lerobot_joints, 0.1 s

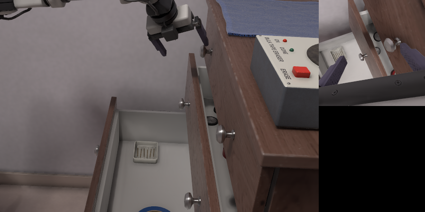R joints -33 78 82 96 -48 -76 86, 894 -146 730, 60 -7 -79, 40 -83 38, 110. Torso joints 452. Camera 64 -730 1125, 68 54 -50, 64 -77 5
{"j1.pos": -33.3, "j2.pos": 77.6, "j3.pos": 82.2, "j4.pos": 95.7, "j5.pos": -48.0, "j6.pos": -76.5, "j7.pos": 86.0, "grip.pos": 100, "t1.pos": 451.6}

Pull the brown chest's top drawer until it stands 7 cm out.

{"j1.pos": -32.5, "j2.pos": 76.7, "j3.pos": 82.8, "j4.pos": 93.2, "j5.pos": -47.1, "j6.pos": -74.6, "j7.pos": 87.0, "grip.pos": 100, "t1.pos": 451.6}
